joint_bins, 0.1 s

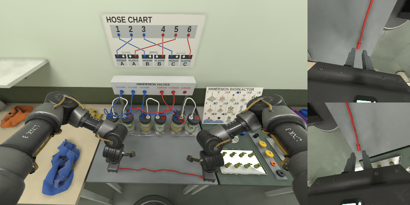R joints 76 28 -131 125 -67 -33 106, 299 -278 75, -3 -18 -98, 99 -17 0, 21. L joints 76 18 -125 117 -71 -28 98, 342 211 74, 1 17 -98, -100 5 0, 21. Torso joints 885. Base. Head 0 45. Camera 132 0 783, 71 0 -70, 0 -100 0

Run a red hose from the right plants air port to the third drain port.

124 121 126 121 123 130 138 48 125 122 126 121 123 130 131 49 128 128 128 128 128 128
